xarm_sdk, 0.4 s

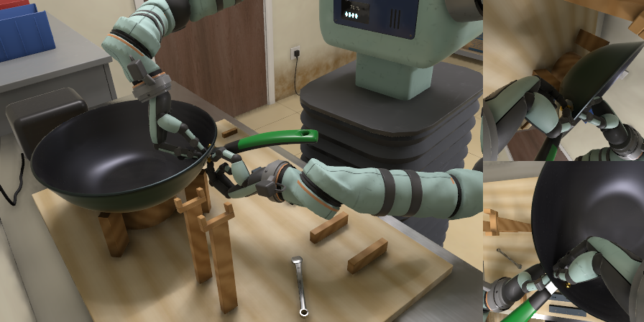R 508 -33 1018, -42 78 -46, 44 -27 -86, 0, tips 12 34 104, 18 41 105, 3 40 105. L 495 -21 1004, 16 -88 45, -19 42 89, 0, tips 15 -29 90, 16 -45 92, 5 -37 58. Base. Camera 831 484 1397, -52 -65 -56, -75 66 -7
right.set_servo_cartesian([507.8, -32.6, 1018.0, -118.3, -13.3, 35.0])
right.set_gripper_position(0)
right.move_thumb(12.2, 34.4, 104.4)
right.move_index(18.0, 41.0, 105.1)
right.move_middle(3.4, 39.7, 104.8)
left.set_servo_cartesian([494.6, -21.2, 1003.9, 62.9, -5.8, 13.0])
left.set_gripper_position(0)
left.move_thumb(14.5, -28.7, 90.1)
left.move_index(15.6, -45.2, 91.9)
left.move_middle(5.5, -37.0, 58.0)
base.move(0.0, 0.0, 0.0)

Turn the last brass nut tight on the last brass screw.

right.set_servo_cartesian([507.3, -31.8, 1017.3, -118.4, -13.2, 35.0])
right.set_gripper_position(4)
right.move_thumb(13.5, 40.2, 102.6)
right.move_index(17.4, 37.4, 103.9)
right.move_middle(3.5, 38.9, 104.5)
left.set_servo_cartesian([495.0, -21.6, 1004.1, 63.0, -5.6, 12.9])
left.move_thumb(15.3, -30.7, 89.3)
left.move_index(16.7, -43.3, 90.9)
left.move_middle(5.5, -36.9, 57.6)
